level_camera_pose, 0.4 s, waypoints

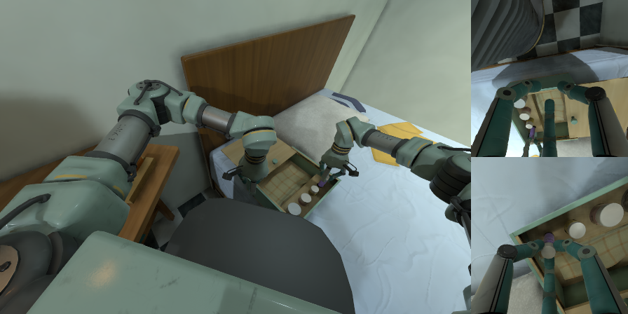R 396 586 374, 4 99 -15, -96 8 28, 18, tips 0 -18 146, 14 8 146, -15 8 146. L 54 489 283, 0 100 0, -85 0 52, 30, tips 0 23 147, 20 -12 147, -20 -11 147. Base. Camera 1208, 0 77 64, 100 0 0
R599646343504599485404508528018t500500500i500500500m500500500 L514622321500600500415500552030t500500500i500500500m500500500 B500500500

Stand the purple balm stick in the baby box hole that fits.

R599649343503599485404507528003t500508497i490493495m510495495 L514622321500600500414500551031
